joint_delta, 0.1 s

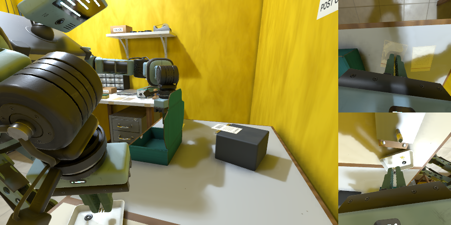R joints 135 51 -114 63 127 -82 -101, 596 -387 805, -11 39 -91, -96 -29 -1, 10. L joints 121 18 -90 76 87 -88 39, 595 78 773, -1 0 -100, 34 94 0, 6. Torso joints 281. Base. Camera 763 -614 1028, -22 94 -26, 97 22 0

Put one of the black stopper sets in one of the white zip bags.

R549522498596494518604497 L503516490540503507378502 T501 B500500500
